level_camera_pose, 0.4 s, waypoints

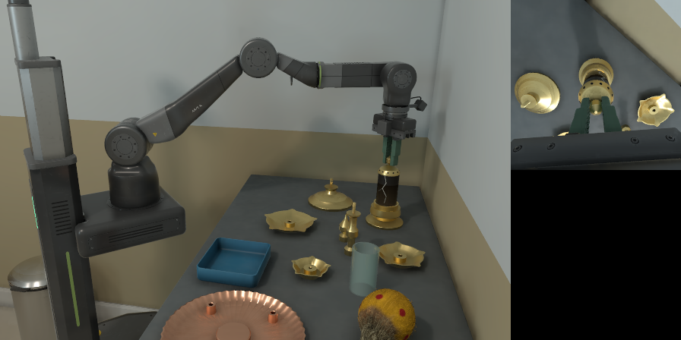R 369 374 1170, 0 100 0, 50 0 -86, 17. Base. Camera 561, 0 33 95, 100 0 0
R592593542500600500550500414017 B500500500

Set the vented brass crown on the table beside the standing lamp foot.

R592593543500600500550500414000
